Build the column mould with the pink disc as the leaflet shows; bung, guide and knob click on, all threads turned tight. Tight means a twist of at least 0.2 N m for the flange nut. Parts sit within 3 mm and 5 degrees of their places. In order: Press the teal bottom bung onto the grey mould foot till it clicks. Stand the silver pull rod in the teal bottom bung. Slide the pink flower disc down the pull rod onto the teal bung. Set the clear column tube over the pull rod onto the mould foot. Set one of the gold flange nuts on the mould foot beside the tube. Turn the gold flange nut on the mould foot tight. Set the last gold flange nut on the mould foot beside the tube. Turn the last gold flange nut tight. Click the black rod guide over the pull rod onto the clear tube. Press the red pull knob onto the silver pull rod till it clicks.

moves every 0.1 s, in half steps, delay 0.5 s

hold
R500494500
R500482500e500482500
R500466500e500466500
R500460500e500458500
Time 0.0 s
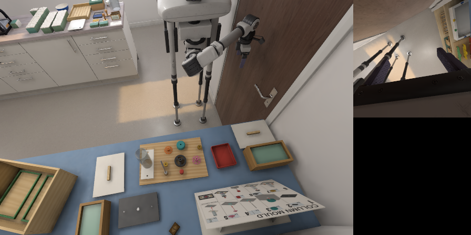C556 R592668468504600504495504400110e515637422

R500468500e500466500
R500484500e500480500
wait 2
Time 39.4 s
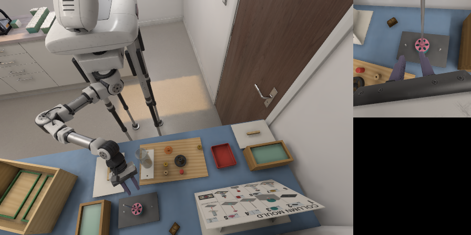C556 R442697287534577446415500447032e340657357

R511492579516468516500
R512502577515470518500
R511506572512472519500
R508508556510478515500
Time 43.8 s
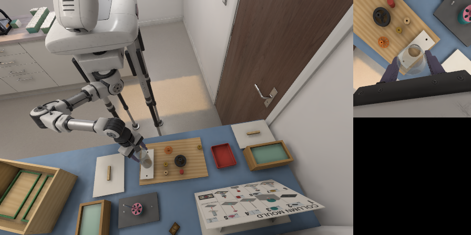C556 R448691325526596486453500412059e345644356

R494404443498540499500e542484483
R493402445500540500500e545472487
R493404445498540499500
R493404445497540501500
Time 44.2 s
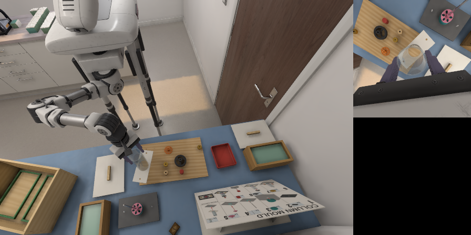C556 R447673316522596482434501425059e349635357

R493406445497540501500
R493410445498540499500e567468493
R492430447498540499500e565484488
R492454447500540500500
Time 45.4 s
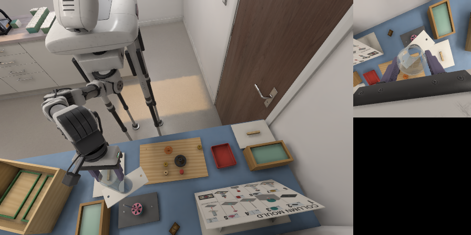C556 R443630283500596471400500500059e382618352

R497560477500516500500
R499582490
R499598497500502500500
R499606502
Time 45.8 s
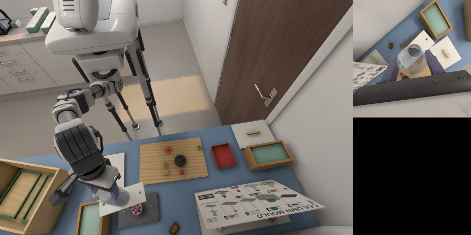C556 R442630272493596472404501527059e395618351

R501608503
R501608503
R500606500
R500598500
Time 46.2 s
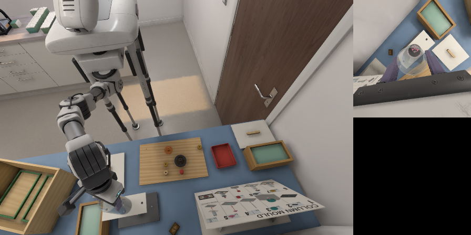C556 R441644268490596473407501537059e395623348

R502576501
R501550503501500498500
R501522503
hold
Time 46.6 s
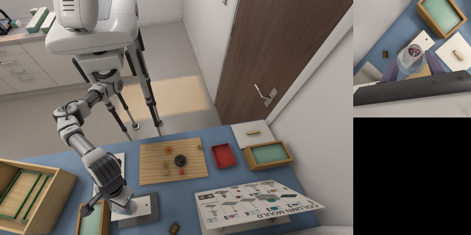C556 R441666268489596473407500537059e384632344

hold
R500498500
hold
R500500500
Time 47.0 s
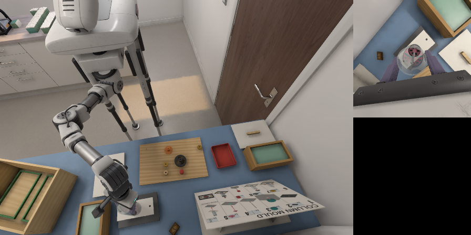C556 R441680268490596473407501537059e380639342

R500502500
R502506501500498500500
R501510503
R501514503
R500516500
R500518500
R500518500
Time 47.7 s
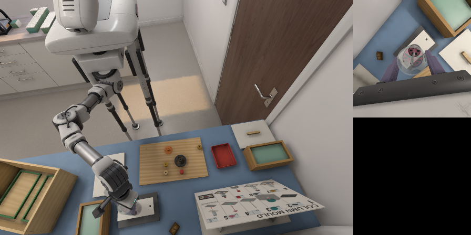C556 R441681268490596473407501537059e380640342

R500516500
R500512500
R499506502
hold
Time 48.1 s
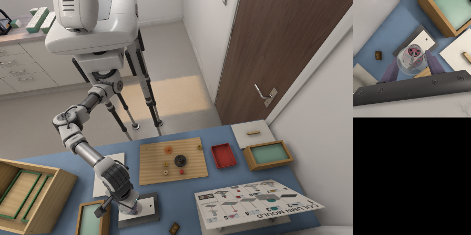C556 R442684268490596473407501537059e379641342

hold
hold
R500500500
R500504500
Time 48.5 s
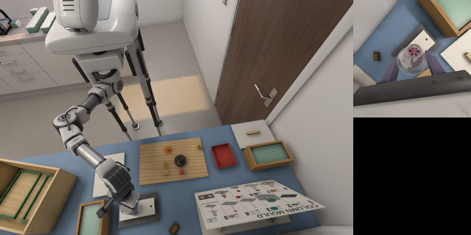C556 R442687268490596473407500537059e378643342

R500510500
R500514500
R500516500
R500516500
R500512500
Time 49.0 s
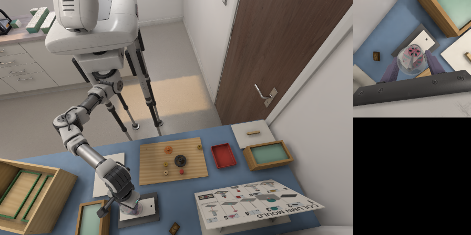C556 R442687268490596473407501537059e378643342

R500508500
hold
hold
R500504500500500500521
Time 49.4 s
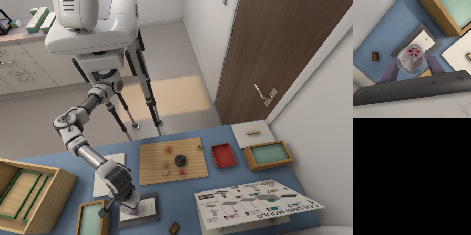C556 R442690268490596473407501537059e378644341

hold
hold
hold
hold
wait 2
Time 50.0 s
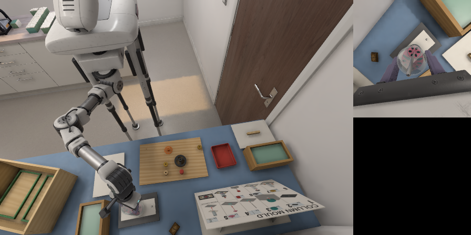C556 R442692268490596473407501537059e377645341

hold
R501488503
R503472507
R508452514499494502500
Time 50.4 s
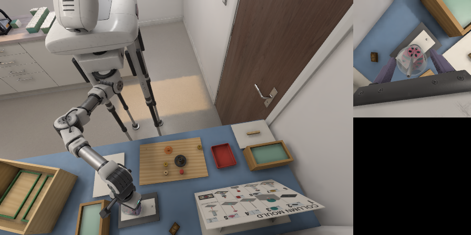C556 R442692268490596473407501537080e377645341

R515444525497488501500
R526452543497478501500
R532472556497470501460
R538498565495466501500e473500507
R541524568495464501500
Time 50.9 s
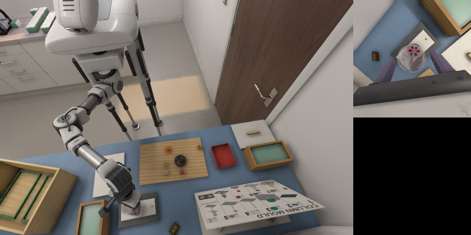C556 R442689269490596473407501537080e377644341

R543544569496462500500
R543554569497460501500
R543560569496462500500
R544562570497462498500
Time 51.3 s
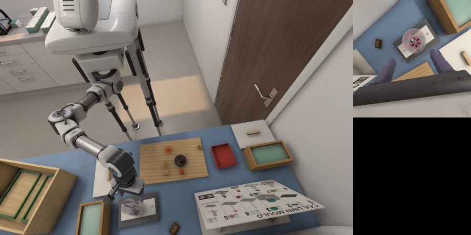C556 R447680278494595469402501520080e375639344

R544562570497462498500
R543560572497462498500
R543560572497462498500
R541560571497462498500
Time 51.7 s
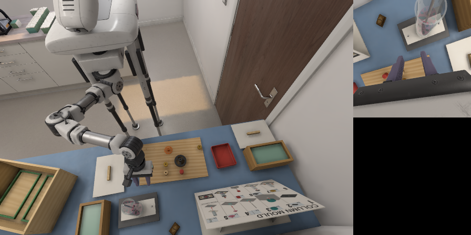C556 R456689293502594465400500493040e370642344

R543558569495462497500
R538556565495464497500
R530544551497472498500
R519530535499482497500
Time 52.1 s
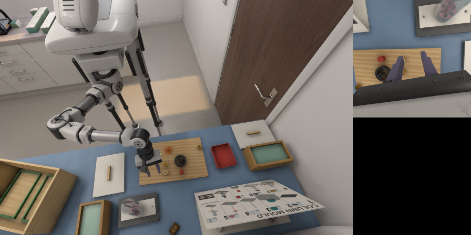C556 R465702307513592463406500467040e367648343

R509514517
hold
hold
hold
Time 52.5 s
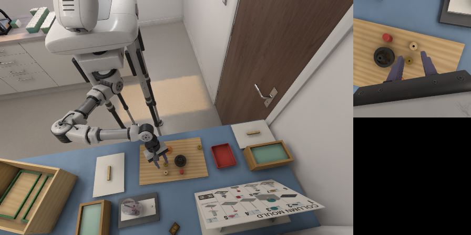C556 R473714321523591465417500444040e368654342

R501508498
R501518498
R502532501
R500540500
R500542500
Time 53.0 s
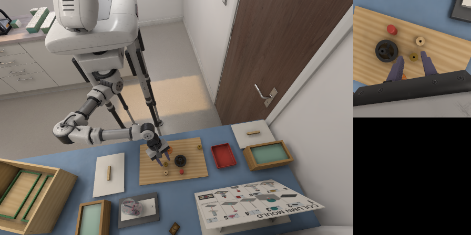C556 R474717324526590466420500440040e368656341

R501534498
R500524500
R500514500
hold
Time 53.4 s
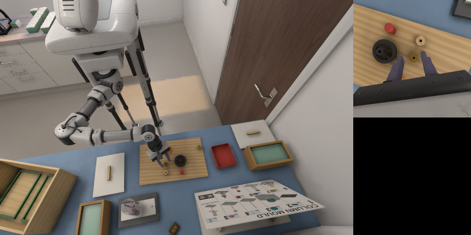C556 R475721324526590466420500440040e369658341

hold
hold
R500500500500500500460
hold
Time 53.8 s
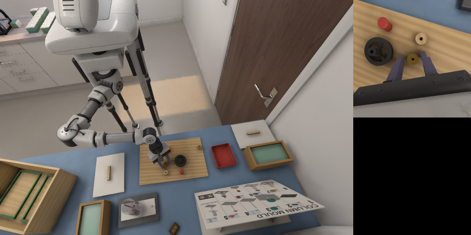C556 R475728323526590466420500440040e369662341

hold
hold
hold
hold
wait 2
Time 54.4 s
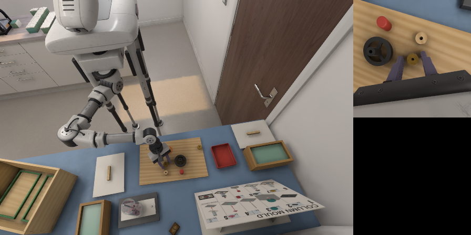C556 R475728323526590466420500440036e369663341

R497494501
R489488498500498500500
R469480493500496500500
R446478489500494500500
R422478482500492500500
R407482477500490500500
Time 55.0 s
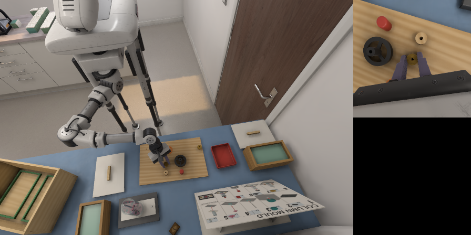C556 R475728323526590466420500440024e369663341

R401486471500490500500
R402486465500490500500
R406484454500488500500
R413484443500488500500
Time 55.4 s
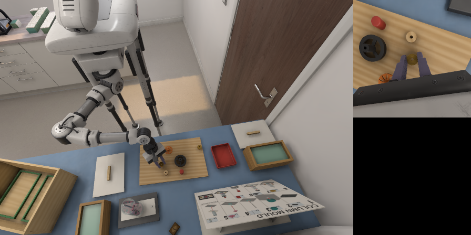C556 R467724322527590467422500437024e363661343

R421484432500488500500
R432486422499488502500
R445488412499488502500
R454492405500490500500
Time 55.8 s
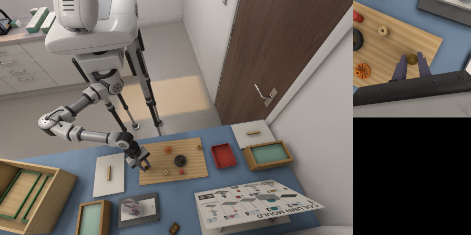C556 R447721315530590469427500432024e344659354

R464498400500490500500
R471502399499490502500
R480508404497490501500
R486516415498492499500
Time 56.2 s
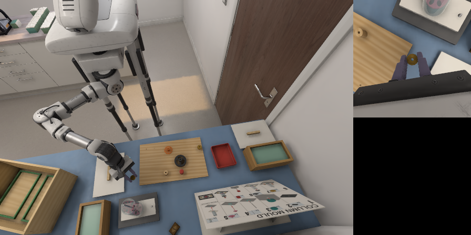C556 R431718301532590471434500425024e334659362

R491518441500494500500
R495516465
R499510486
R500504496497500501500
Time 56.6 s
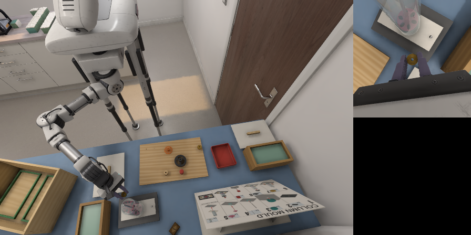C556 R425717281534590474439500421024e337662359

hold
hold
R503500495
R508502486
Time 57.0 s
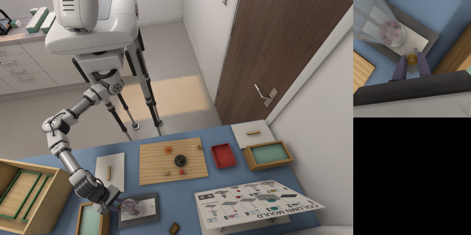C556 R423721270536590476442501418024e343666354

R512504479
R512508477
R507512484
R505514491
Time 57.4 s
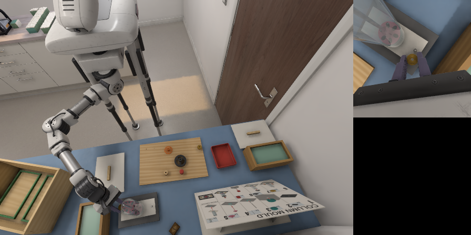C556 R423721270535590475442500418024e343666354

R504512498
R501508498
hold
hold
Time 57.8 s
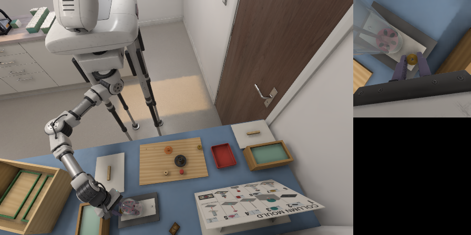C556 R425722265535590475442500418024e347667351

R500504500500504500500
R498504499500512500500
R498504499500522500500
R498502499500530500500
R498502499500536500500
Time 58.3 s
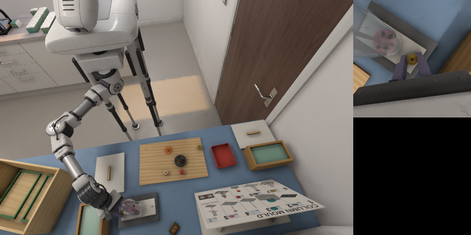C556 R425724265535590475442500418024e348668350

R498502499500534500500
R498502499500526500500
R498502499500518500510
R498502499500510500507
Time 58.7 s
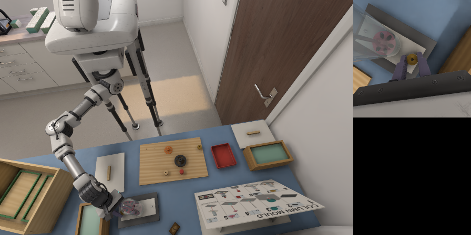C556 R425724265533590472436500423024e348667351

hold
hold
hold
hold
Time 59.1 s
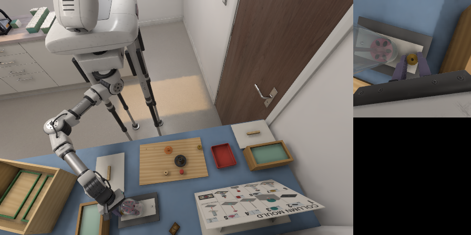C556 R425724265526590466421500439024e348664351

hold
hold
R495502509
R490502517
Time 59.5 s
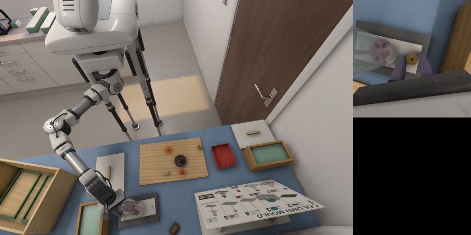C556 R425724265525590465418500443031e348663351

R486502512
R488500497
R501500479
R516500470
R522500478
R521500501
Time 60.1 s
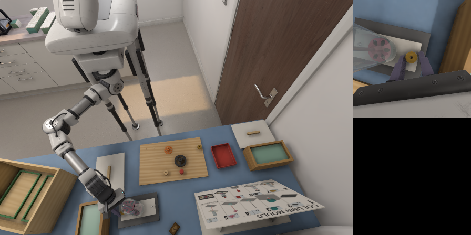C556 R424724266525590465418500443031e346663352

R506500525
R488498532
R479498520
R479500497
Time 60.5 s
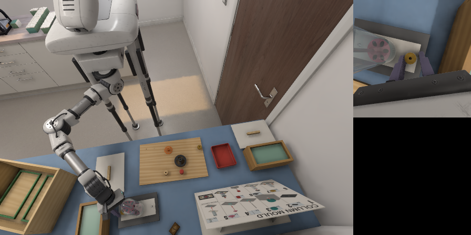C556 R425724264525590465418501442032e348664351

R494502475
R514502469
R521500480
R521500501
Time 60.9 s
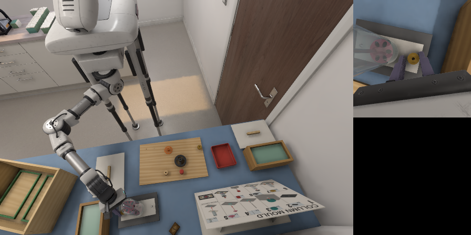C556 R425725266525590464418500443032e347663351

R506500525
R488500532
R479500520
R480500498
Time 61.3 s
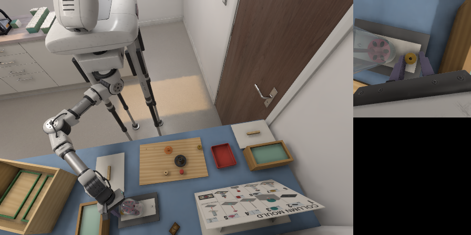C556 R425724264525590465418501442032e348664351

R494500475
R511500469
R521500480
R521500501
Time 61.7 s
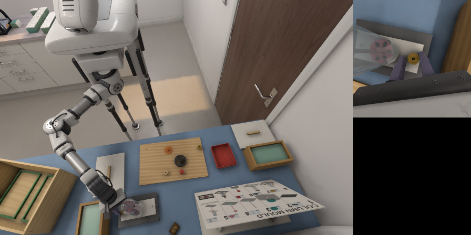C556 R425725266525590464418500443032e347663351

R506500525
R488498532
R479498520
R479500497
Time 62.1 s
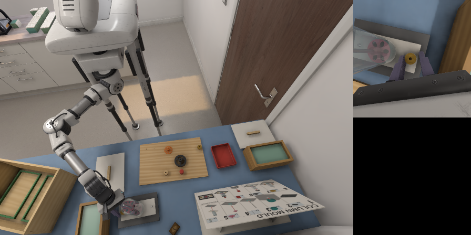C556 R425724264525590465418501442032e348664351

R494500475
R514502469
R523500481
R521500503
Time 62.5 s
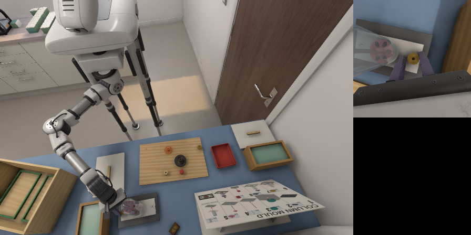C556 R425725266525590464418500443032e347663351

R505500524
R486500531
R477500519
R479500497
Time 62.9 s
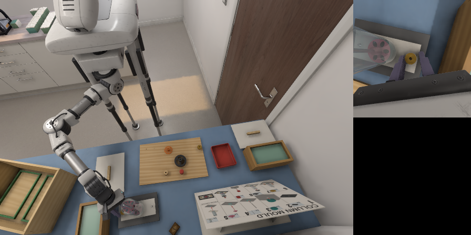C556 R425724264525590465418501442032e348664351

R494500475
R514500469
R521500480
R521500503
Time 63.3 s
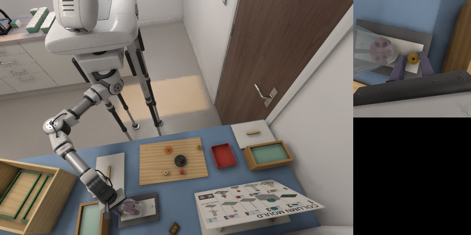C556 R425725266525590464418500443032e347663351

R506500525
R488498532
R479498520
R479500497
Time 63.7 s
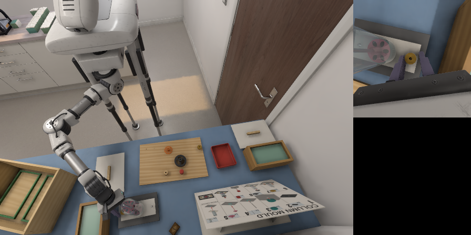C556 R425724264525590465418501442032e348664351

R494500475
R514502469
R521500480
R521500501
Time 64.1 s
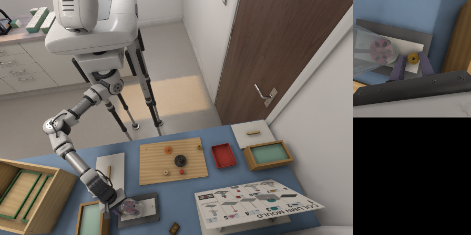C556 R425725266525590464418500443032e347663351

R506500525
R490500533
R483500525
R489500507
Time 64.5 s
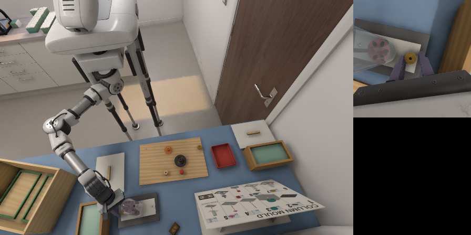C556 R425724264525590465418501442032e348664351

R494500499
hold
hold
hold
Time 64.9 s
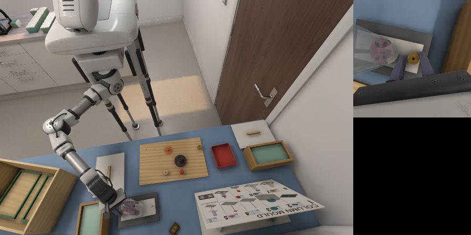C556 R425725266525590464418500443032e347663351

R493500496
R488500488
R500498477
R514498469
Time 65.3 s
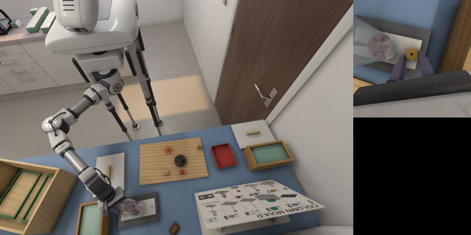C556 R424725267525590465418500443031e345663352

R520500477
R519500500
R505500524
R488498532e474500517
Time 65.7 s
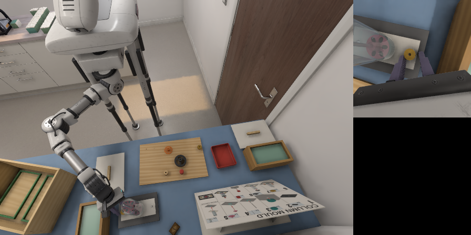C556 R423724266525590465418500443032e345663352

R477498519
R477498496
R494500475
R512502468
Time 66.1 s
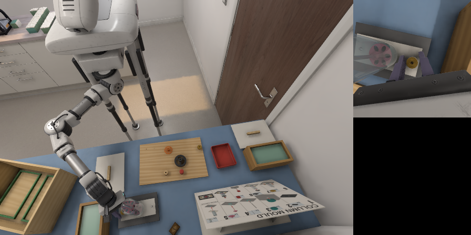C556 R426725263525590465418501443031e349663350

R519502479
R520502502
R505500524
R488498532
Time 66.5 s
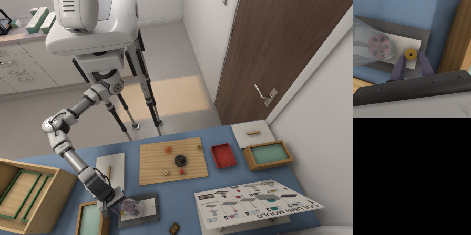C556 R423724267525590465418500443032e345664352

R476498516
R479500497
R494500475
R512502468
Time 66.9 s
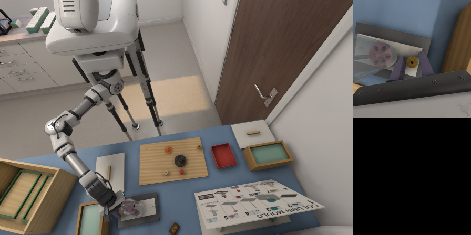C556 R426724263525590465418500443031e349664350

R520502477
R519500500
R505500524
R488498532
